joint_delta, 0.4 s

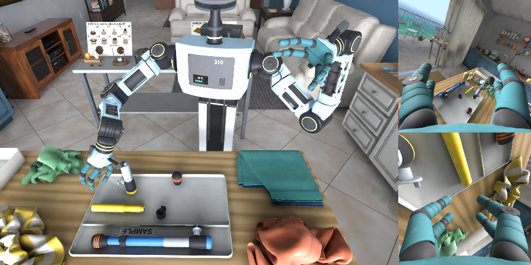R joints 49 41 -48 91 -147 92 -139, 593 -312 109, 38 -30 -88, 90 -10 42, 43, tips 19 -30 131, 19 29 131, -19 30 131, -19 -30 131. L joints 33 44 38 130 -87 87 -65, 406 295 531, 79 -61 -7, -54 -74 39, 112, tips 19 66 131, 19 -66 131, -19 -66 131, -19 66 131. Torso joints 701. Base. Camera 1033 208 765, -76 -22 -61, -27 96 -1

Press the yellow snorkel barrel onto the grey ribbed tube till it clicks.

R671384280269528512393501t500500500i500500500m500500500r500500500 L500499501500501501499500 B500500500
